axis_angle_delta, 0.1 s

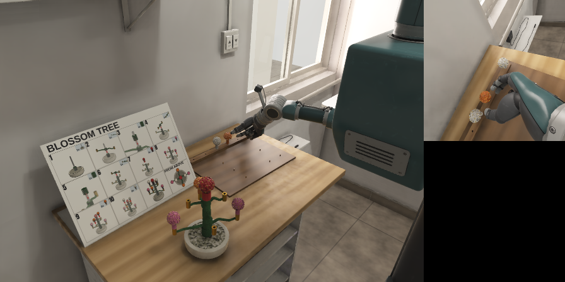R 640 -257 83, 61 57 -56, 27 -81 -53, 44, tips 15 17 125, 24 77 125, 7 76 125, -9 40 66, -22 39 60. Camera -97 619 703, 61 -61 -50, -70 -71 1

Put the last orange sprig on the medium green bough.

position: 0.9 -1.0 -0.6; rotation: -0.07 -0.25 -0.97 2.2; gripper: 4.5; thumb: 0.0 0.0 0.0; ring: 0.0 0.0 0.0; little: 0.0 0.0 0.0
